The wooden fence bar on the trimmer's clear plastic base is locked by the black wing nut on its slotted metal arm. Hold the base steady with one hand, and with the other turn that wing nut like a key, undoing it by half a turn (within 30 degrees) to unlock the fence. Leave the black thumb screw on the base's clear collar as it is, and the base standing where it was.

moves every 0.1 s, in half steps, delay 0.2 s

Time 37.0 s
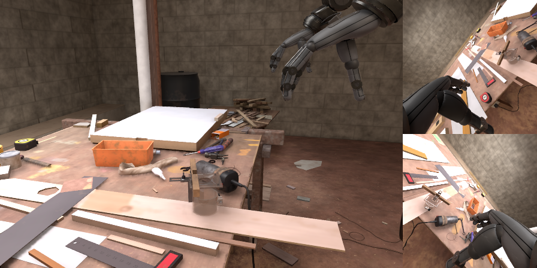C517 R564518462500600500404500527081t513490603i518589604m503590605r489590602e663455446 L545520356501600500596499472081t513510603i518411604m503411605r489410602e638456321

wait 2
Li501500500r500509501
Lm501500500r500536496
Li502500500m502500500r502553473
Lr502543457
Lr502519463
hold
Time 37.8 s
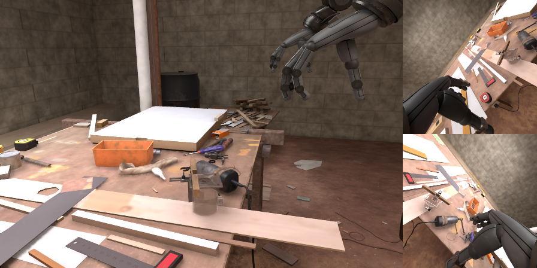C517 R564518462500600500404500527081t513490603i518589604m503590605r489590602e663455446 L545520356501600500596499472081t513510603i519411604m504411605r489448596e638456321

Lr500501494
Lr500499496
R495512495495506505500
R488530488490516515500
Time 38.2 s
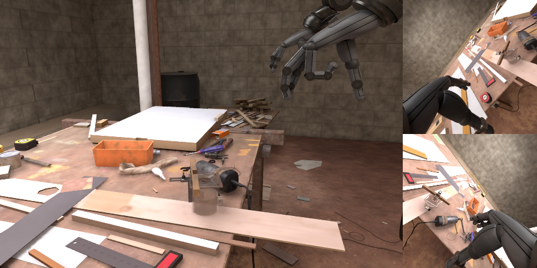C517 R564518462500600500404500527081t513490603i518589604m503590605r489590602e663455446 L545520356501600500596499472081t513511603i520411604m505411605r491467559e638456321

R482540481485522520500
R483544479485522522500
R483546479485524522500
R483546479485524522500
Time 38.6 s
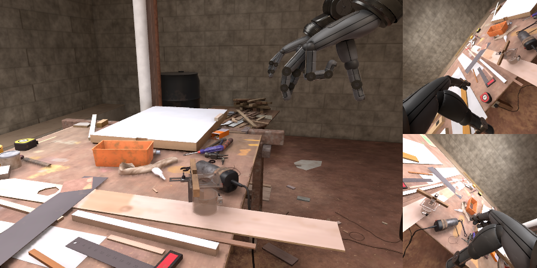C517 R562523459491599494407494536081t513490603i518589604m503590605r489590602e662455445 L545520356501600500596499472081t513511603i520411604m505411605r491466556e638456321

R481544479485522520500
R480544481483522520500
R480546481483524522500
R480546481485524522500
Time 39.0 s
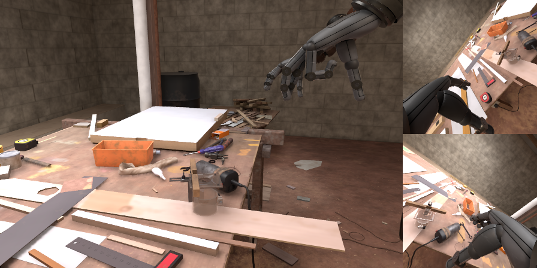C517 R557533454474595485416485553081t513490603i518589604m503590605r489590602e656455435 L545520356501600500596499472081t513511603i520411604m505411605r491466556e638456321

R481546479487524522500
R481548479485524522500
R481550479485522522500
R480550481485522522500
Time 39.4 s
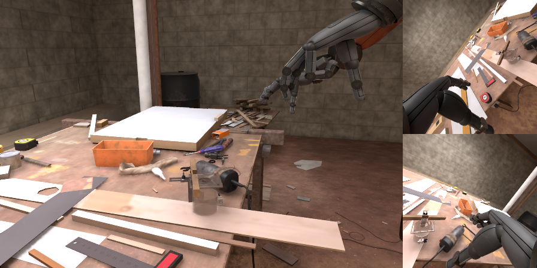C517 R552543450456588481430480569081t513490603i518589604m503590605r489590602e645459421 L545520356501600500596499472081t513511603i520411604m505411605r491466556e638456321

R481550479485522520500
R479550479485524520500e450556440
R477550479485524522500e452562441
R477552477485522522500e457566445
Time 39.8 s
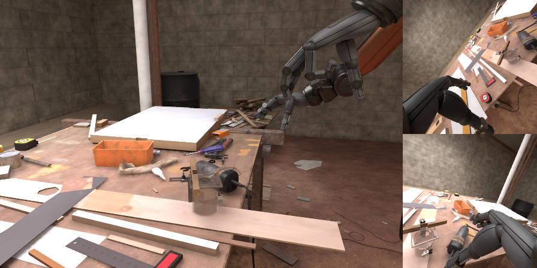C517 R547554445439577480446479582081t513490603i518589604m503590605r489590602e633468410 L545520356501600500596499472081t513511603i520411604m505411605r491466556e638456321

R477554479485522522500
R475556476485522522500
R475558476485522520500
R475558478485524520500
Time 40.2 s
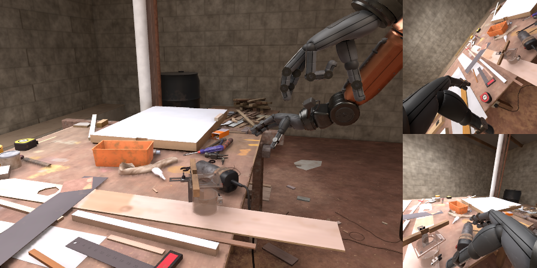C517 R542565441425564484465482592081t513490603i518589604m503590605r489590602e624483398 L545520356501600500596499472081t513511603i520411604m505411605r491466556e638457321

R471560478485524522500
R469564477485522522500e476588466
R467570477485522520500e477592475
R465574479485522520500e478594487
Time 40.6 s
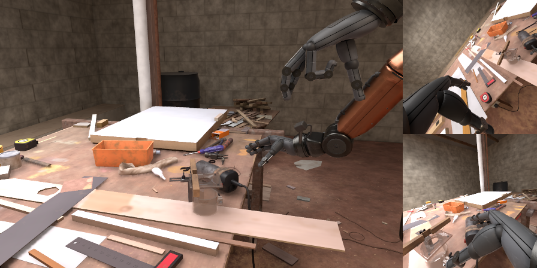C517 R535578436413549491484489598081t513490603i518589604m503590605r489590602e617499390 L545520356501600500596499472081t513511603i520411604m505411605r491466556e638457321

R468568485488516516500e480582499
R473552492493510509500
R482534495495506503500
R490518497498502502500 L502498500
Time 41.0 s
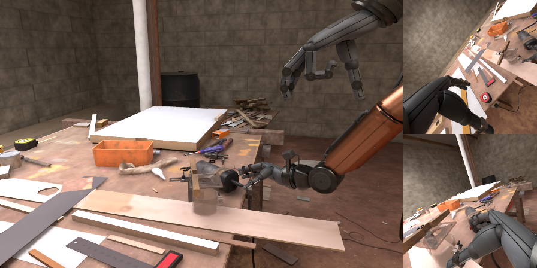C517 R528593432407536500499498600081t513490603i518589604m503590605r489590602e612519386 L545520356501600500596499472081t513511603i520411604m505411605r491466556e638457321

R496506499
hold
hold
hold
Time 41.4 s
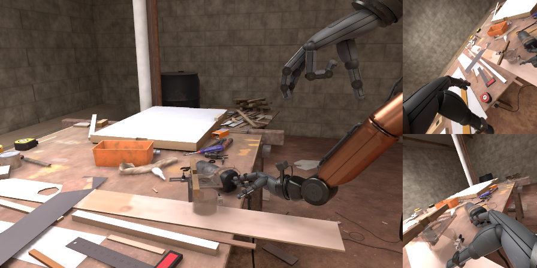C517 R525598432406534502502500600081t513490603i518589604m503590605r489590602e611524388 L545520356501600500596499472081t513511603i520411604m505411605r491466556e638456321

hold
R473514504
R444530508500498500500
R430536510
R428534508500498500500
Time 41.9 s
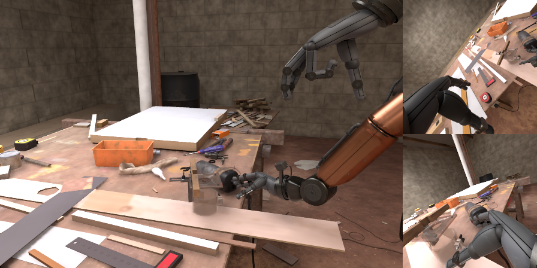C517 R523599432406534502502500600081t513490603i518589604m503590605r489590602e610526389 L545520356501600500596499472081t513511603i520411604m505411605r491466556e638456321

R439528503
R453520501500498500500
R464512501
R474510500
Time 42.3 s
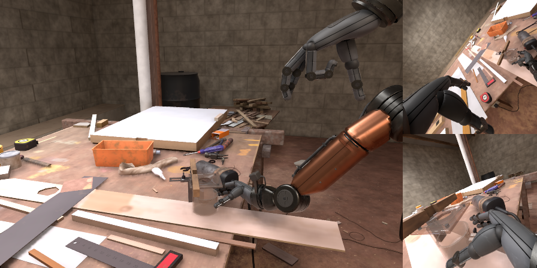C517 R508606434406534501501500600081t513490603i518589604m503590605r489590602e605539401 L545520356501600500596499472081t513511603i520411604m505411605r491466556e638457321

R488506500
R496500499
hold
Rt500505501i500495501m500495500r500495500
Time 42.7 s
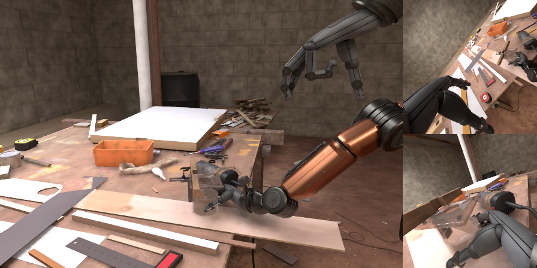C517 R502608434406534500500500600081t513490603i518589604m503590605r489590602e604546407 L545520356501600500596499472081t513511603i520411604m505411605r491466556e638456321

hold
Rt500505501i500494501m500495500r500495500
Rt500506500i500494500m500495500r500495500
Rt500504500i500499500m500495500r500495500
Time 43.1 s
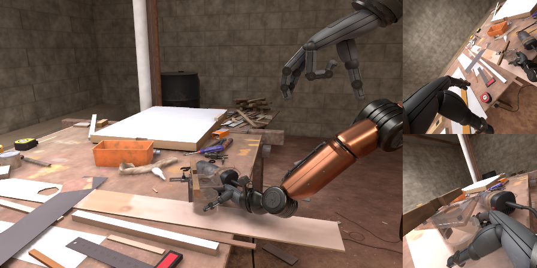C517 R502608434406534500500500600078t513494604i518584605m503585605r490585602e604546407 L545520356501600500596499472081t513511603i520411604m505411605r491466556e638456321

Rt500500501i500501500m500495500r500495500
Rt500508501i500495501m500498500r500495500
Rt501524501i500487501m500495500
Rt502538498i500480501m500491500r500496500
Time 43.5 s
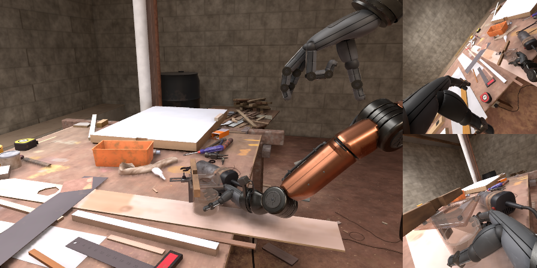C517 R502608434406534500500500600076t513494604i518583605m503581605r490580602e604546407 L545520356501600500596499472081t513511603i520411604m505411605r491466556e638456321

Rt502541496i499478500m500489500r500495500
Ri499477500r500494501
Rm500488500
hold
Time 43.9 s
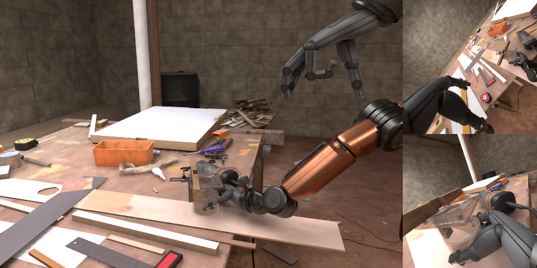C517 R502608434406534500500500600071t513498605i517582605m503581605r489580602e604546407 L545520356501600500596499472081t513511603i520411604m505411605r491466556e638456321

hold
R500484500 L494504511500488498500t500488501i500514501m500512500
R502466500 L489510523500476498500
R503444496500498502500 L488514529500472498500t500487501i500512500m500512500
R512434490500494502500e505432462 L490514527503472496500t500489500i500511500m500512500
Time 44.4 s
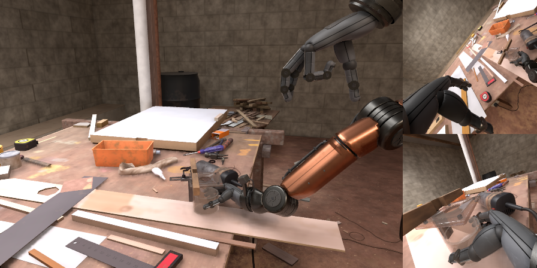C517 R502606434406534500500500600071t513498605i517582605m503581605r489580602e604545406 L544521357502600500598498478073t513504605i520420606m505417605r491466556e637457321

R530436474500484500500e521424438 L488514527503472496500t500488500i500512500m500512500
R548448458500474500500e532426428 L488514527501474496500t500489500i500511500m500512500
R560464450500468502500t500539496r501495500e532434442 L488514527500472498500t500489500i500512500m500512500
R566486447500466500500 L488518527500472498500t500490500i500512500m500512500
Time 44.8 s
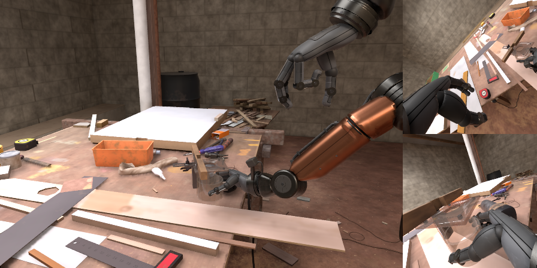C517 R507594429406534492491500600071t513498605i517582605m503581605r489580602e605531398 L542524363504600501600496499044t513490605i520435606m505432605r491466556e631458325

R566498445500464500500 L488518527503472496500t500490500i500506500
R565502442500464500500 L488518527503472496500t500494500i500505500m500506500
R565502441500464500500 L488520527501472496500t500495500
R565504442500464500500 L488520527501472496500t500497499i500503499m500502499
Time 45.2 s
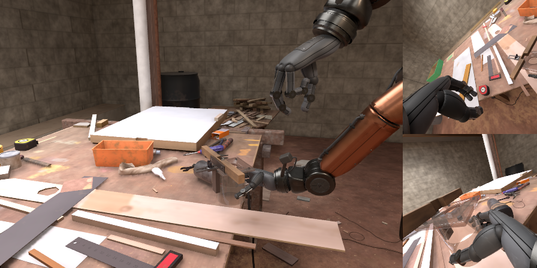C517 R521591417411534469467500594071t511498605i517582605m503581605r489581602e611518389 L539527369506600503598494520019t513478605i520446606m505445606r491466556e624459330

R562506444498466500500e512488486 L488522527503472496500t501489497i499506498m500506498r500500498
R558504448498468500500 L488524527500472498500t500498500i500499500m500501500r500500499
R549504456500472500500 L488526525500472498500i500498501
R537502467500478500500t503538496r500493501 L488528527501474496500
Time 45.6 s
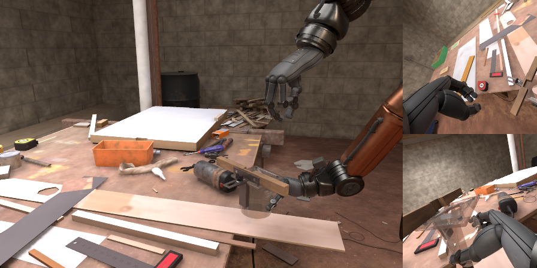C517 R535592404422534447444500583071t511498605i517582605m503581605r489581602e614513386 L536532375508600505591491540007t513470603i519451604m505450604r491466555e617462337

R521502481500488500500 L488534527501474496500i500499500
R507500493 L488538527502472498500t500501500
L488548527502472498500
L488558525501474496500
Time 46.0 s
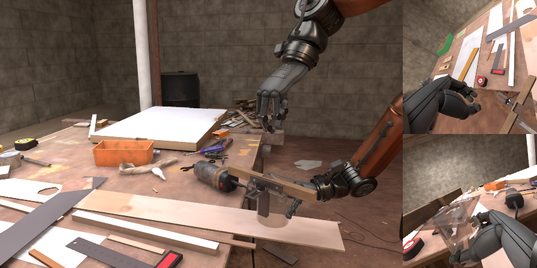C517 R542593398430534437433500574071t511498605i517581605m503581605r489580602e615513384 L534539381509599507581488557011t513472605i520448605m505449605r491466555e610466345

L491566521501480496500
L494570515500484498500
L497562508
L500552502500496500500
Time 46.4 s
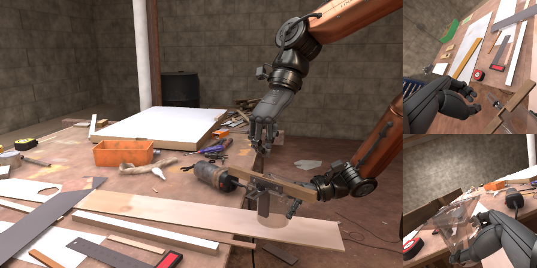C517 R542593398430534437433500574071t512498604i517581605m503581605r489580602e615513384 L531552386510599510570486570012t513473605i520448605m505449605r491466555e602472354

L500540500
L502530500
L502516500
L502508500
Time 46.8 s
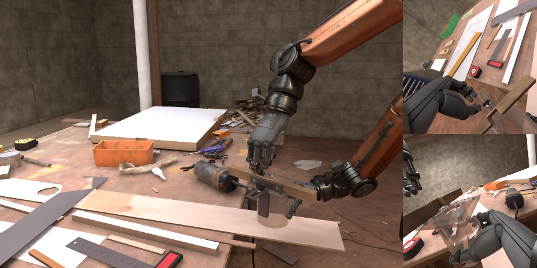C517 R542593398430534437433500575071t512498604i517581605m503581605r489580602e615513384 L531563386510599510567486573012t513473605i520448605m505449605r491466555e598477358

R502498500 L500502500
hold
Rt504538496i500476500r501495500
hold
hold
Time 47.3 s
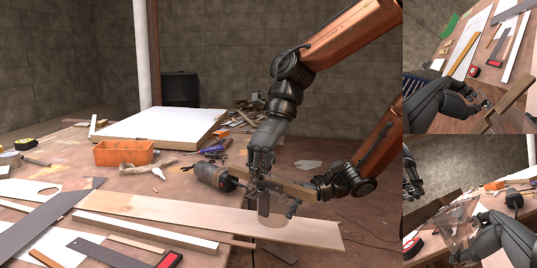C517 R542593398430534437433500575071t512498604i517581605m503581605r489580602e615513384 L531565386510599510567486573012t513473605i520448605m505449605r491466555e598478358

hold
hold
L502498500
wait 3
L495514507
Rt501538496r500494500 L490528513500502502500
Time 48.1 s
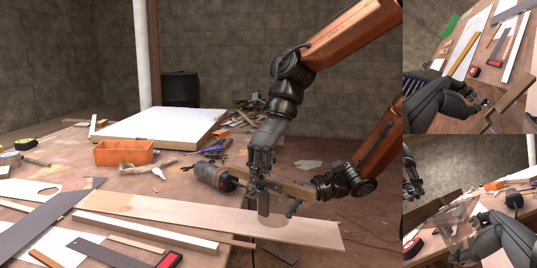C517 R542593398430534437433500575071t513498605i517581605m503581605r489580602e615513384 L531565386510599510567486573012t513473605i520448605m505449605r491466555e598478358

L493530509
L497522504500502500500
L500514500
L500508500
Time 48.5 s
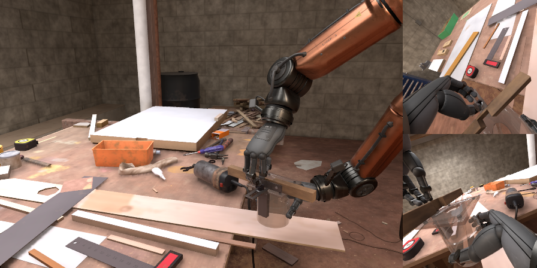C517 R542593398430534437433500575071t513498604i517581605m503581605r489580602e615513384 L530569388509599510568487572012t513473605i520448605m505449605r491466555e596481360

hold
hold
L502500500t500495500i500505500m500505500
hold
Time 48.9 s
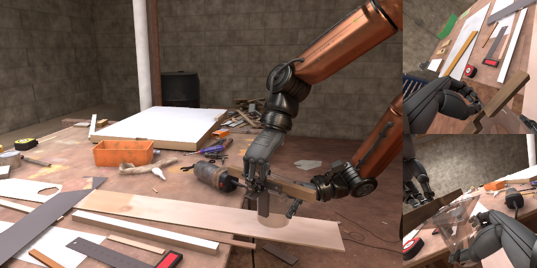C517 R542593398430534437433500575071t513498604i517581605m503581605r489580602e615513384 L529572388510599510568486572012t513473605i520448605m505449605r491466555e595482361

Lt500498500i500502500m500501500
Lt501494498i500502499m500502499
Lt501493497m500503498r500500498e497502492
Lt501492498i499503499m500505498e492506485
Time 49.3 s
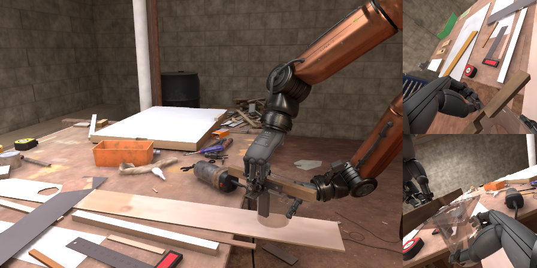C517 R542593398430534437433500575071t513498604i517581605m503581605r489580602e615513384 L529572388509599510568486572005t513469605i520452605m505451606r491466555e595482361

Lt500492498i499504499m500506498r500500498e491506480
Lt500491497m499507497r500500498e491508480
L500500500502486500500t501489496i499504498r500500498
L502500500502468500500t501488495i499504498m499507497r500500498
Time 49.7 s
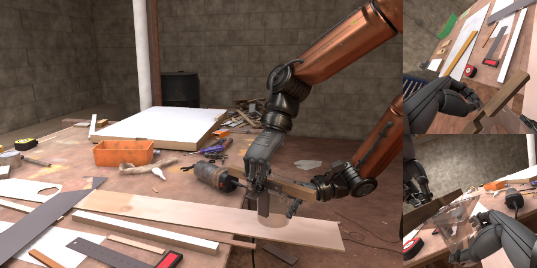C517 R542593398430534437433500575071t513498604i517581605m503581605r489580602e615513384 L529571388509599510568486572001t513467604i519454605m506453605r491466553e594483358

L502498500500458500500t501489496i500503499r500500498
L502498500500454500500t502489496r500500498
L502500500500454500500r500499498
L502500500500454500500t504488496r500499498
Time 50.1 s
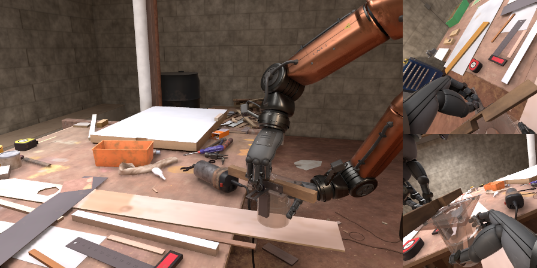C517 R542593398430534437433500574071t512498604i517581605m503581605r489580602e615513384 L529571388507599512550486586001t511467604i519456604m505452605r491466550e592485360

L502500502502454500500e486526512
L502500502502456500500i500500501r500499498e482530501
L502500500500462500500t505490496i500499500m500509496
L502502498500470498500t505493497i500500499m500509496e486524498
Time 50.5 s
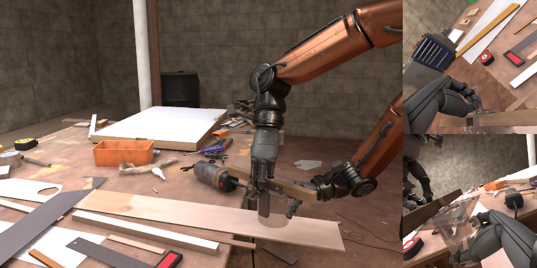C517 R542593398430534437433500575071t511498604i517581605m503581605r489580602e615513384 L529571388502599514518486597001t510467604i519457604m505450606r491465548e590490364

R500496498500500502500 L502502500502476498500t505495498i500500499m499509496e485524492
L500502500502478500500t505494498m498511495
L502502500500478500500t506488496i499502499m498514493e490520499
L502500500500478500500t508483494i499505499m498517492
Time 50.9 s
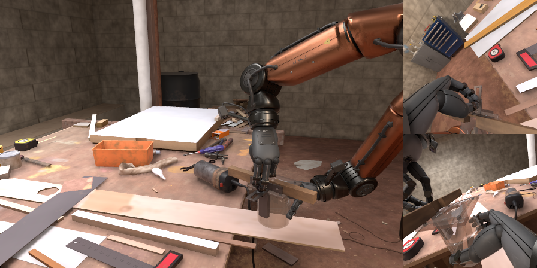C517 R542593398430534437433500574071t511498604i517581605m502581605r489580602e615513384 L529571388499599514496486599002t510468604i519457603m507448607r491464547e587495363

L502502500500478500500t508482493e490520497
L502504500502478498500t504484493m497514494
L502504500502476498500t503488495i499502499m497511495
R498494498 L504502503500476500500t503491497i500500499m498510496e492520501
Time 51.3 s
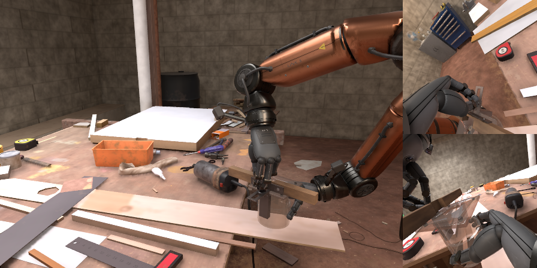C517 R542594398430534437433500574071t510498604i517581605m502581605r489580602e615513384 L529571388497599513480486597000t511464603i519459603m507450606r491464547e585499363

Rt507538496r501492501 L506504503500474500500t504494498i500498500m499509496
L506506501500468500500t505496499m499508497
L506504503500464498500i500498501m499507497e492530501
L508504503502462498500t504496499
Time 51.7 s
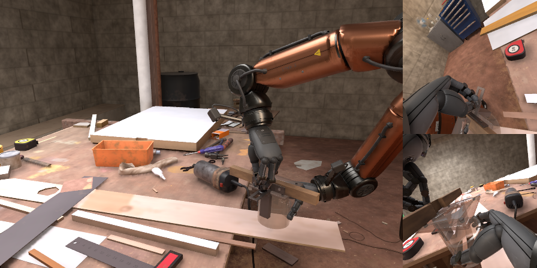C517 R542594398430534437433500574071t509498604i517581605m502581605r489580602e615513384 L529571387494599513462486591000t509464603i519458603m506450606r491464547e584503363

Rr501494500 L506506503502462500500t501505502i501497502m500499501r500501502
L505506505500464500500r500502506
L505506507500474500500
Lm500497503r500501505
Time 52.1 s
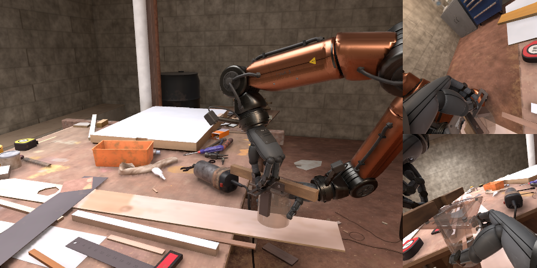C517 R542594398430534438434500575071t511498604i516581605m502581605r489580602e615513384 L530571387491599511438486577000t512465604i520454605m505456603r491465548e582507364

Lm501496503r500500504
Lm501495504
Lt500502500i500498500m500493504
L504506503t500504500i500496500m500489503
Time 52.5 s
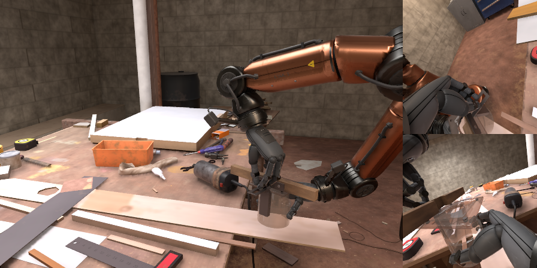C517 R542594398430534438434501575071t512498604i516582605m502581605r489580602e615513384 L530571387490599510432486572001t513468605i520453606m505456604r491466555e582509364

Lt500504500m500488503
Lm500488503
Rt508538497m502488499r500493501
Lm500491503
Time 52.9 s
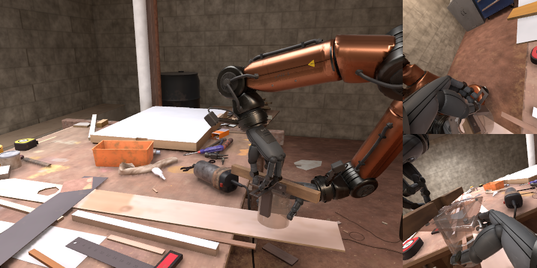C517 R542594398430534437433500575071t509498604i516581605m502581605r489581602e615513384 L530571387490599510432486572008t512471605i520450606m506451604r491466555e582509364

Lm499492503
L504494503
Rt511539496m501489499r500494500 L504480503
L502480502500528500500
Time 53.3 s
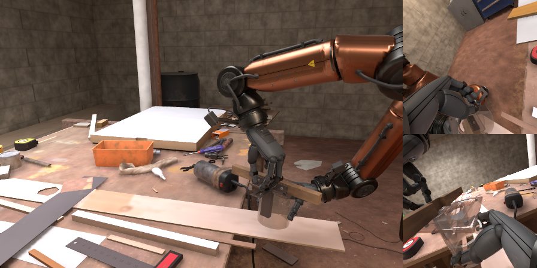C517 R542594398430534437433500574071t508498604i517581605m503581605r488580602e615513384 L530571387490599510432486572011t512472605i520449606m505448604r491466555e582509364

L500490500500568500500m500496502
Rt502539496r500495500 L498492498500590500500m500504500
Rt499539496 L498494498500594500500m501507498
L498496498500594500500
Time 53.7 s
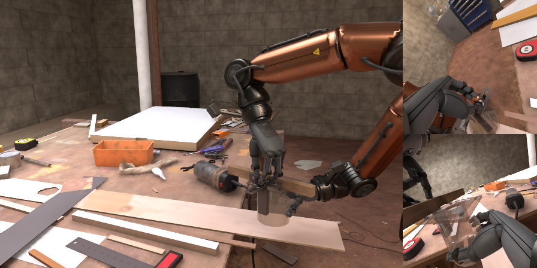C517 R542593398430534437433500574071t518498604i517581605m503580605r488578602e615513384 L531568388494599513458486590014t513472605i520449606m505442608r491466555e583504363

Rt498539496r501495500 L498496500500594500500
L498494500500594502500
L498494500500594502500
Rt499538496 L498494502500594500500
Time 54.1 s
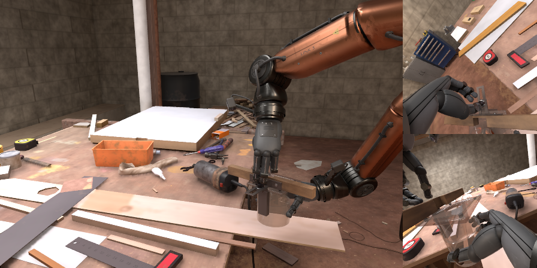C517 R542593398430534437433500574071t515498604i517581605m503580605r489579602e615513384 L530567388504599514526486596011t513472605i520449606m506448606r491466555e587492357

L498496502500594500500e516472446
L500496502500592500500
L502496502500592500500
L502496502500594500500
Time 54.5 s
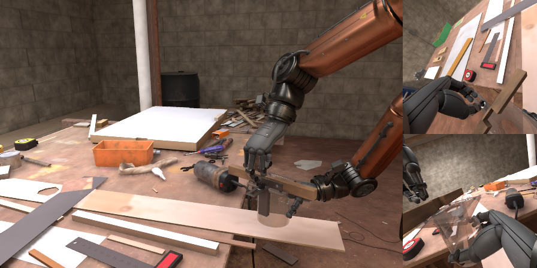C517 R542593398430534437433500574071t514498604i517581605m503581605r489579602e615513384 L530566388511599508582486556011t513472605i520449606m506449606r491466555e592484347

L500496502500594500500e507502438
Rt499538496r501493501 L500496500500588500500
L500498500500582502500
L500500502500562502500
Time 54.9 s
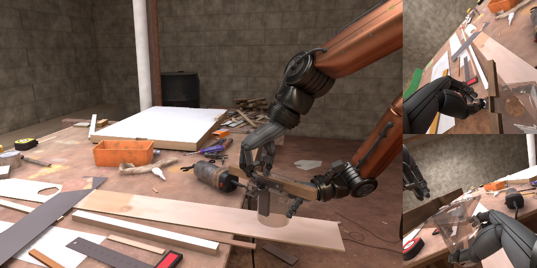C517 R542593398430534437433500574071t513498604i517581605m503581605r489579602e615513384 L530565388514599499599486490011t513472605i520449606m506449606r491466555e594482334

L500500500500534500500
L502500500500514500500
hold
L502498500500502500500
